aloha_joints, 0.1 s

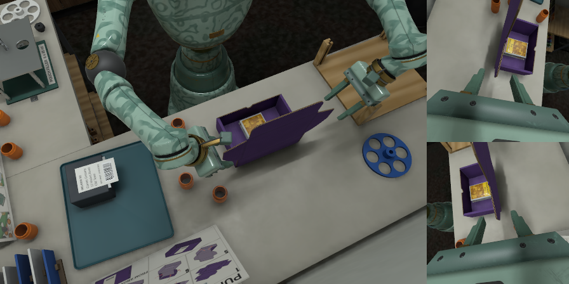R joints 83 33 -58 57 136 -111 -30, 613 -203 202, -3 58 -81, 100 -1 -4, 56. L joints 90 28 -74 57 139 -99 -33, 618 143 201, -3 -56 -83, -100 1 3, 56. Torso joints 317. Camera 851 -346 907, -36 18 -92, 42 91 1
[1.576, 0.496, -1.294, 0.997, 2.431, -1.728, -0.579, 0.51, 1.453, 0.568, -1.018, 0.998, 2.380, -1.935, -0.527, 0.51, 0.317]

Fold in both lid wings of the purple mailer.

[1.523, 0.488, -1.271, 1.004, 2.406, -1.663, -0.618, 0.42, 1.400, 0.556, -0.993, 1.004, 2.355, -1.871, -0.570, 0.42, 0.317]
